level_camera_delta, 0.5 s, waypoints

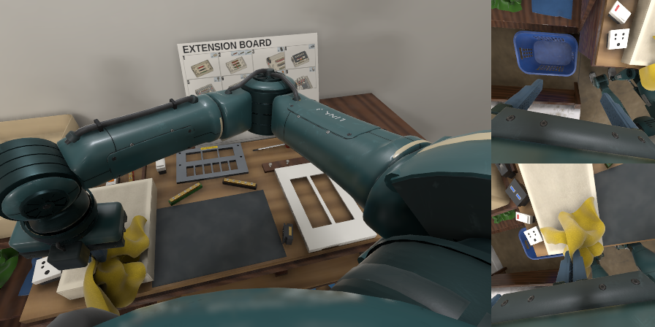R -238 376 163, -19 98 8, 96 17 22, 3. L -463 346 54, 1 100 0, 100 -1 6, 110. Base. Head -34 46. Camera 510, 0 72 70, 100 0 0

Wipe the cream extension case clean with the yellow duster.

R503547491500500500497 L500500500 B500500500
